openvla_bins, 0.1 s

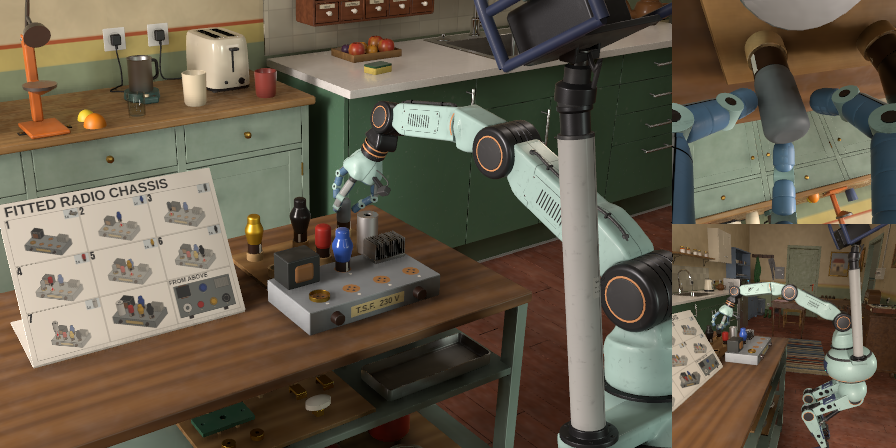R 19 -50 2068, -42 73 53, -91 -34 -25, 45, tips 0 -30 146, 26 15 146, -27 15 146. Base. Camera 854, 0 -92 -39

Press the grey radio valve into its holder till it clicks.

128 129 129 128 128 128 68 128 129 128 127 128 128 129 127 128 128 128 128
